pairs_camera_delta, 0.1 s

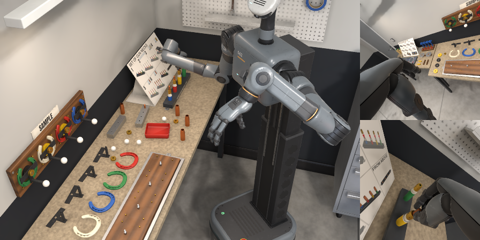R -7 -326 2491, 2 77 64, 53 -55 64, 0, tips 15 36 124, 24 57 125, 6 48 122, -13 42 57. L 157 37 1366, 3 78 63, 90 -30 33, 96, tips 17 13 122, 29 -106 123, 6 -107 125, -18 -107 121. Base. Camera 2318, -3 -78 -63

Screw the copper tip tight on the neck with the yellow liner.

R: position x=+1 y=-3 z=+0 rotation rx=-0.8 ry=-9.5 rz=-8.1 grip=+3 thumb thumb_x=+0 thumb_y=-1 thumb_z=+0 index index_x=+0 index_y=+2 index_z=+0 middle middle_x=+0 middle_y=+3 middle_z=+0 ring ring_x=+0 ring_y=-1 ring_z=+0 | L: position x=+1 y=-1 z=+0 | base forward=+0 left=+0 turn_left=+0.0
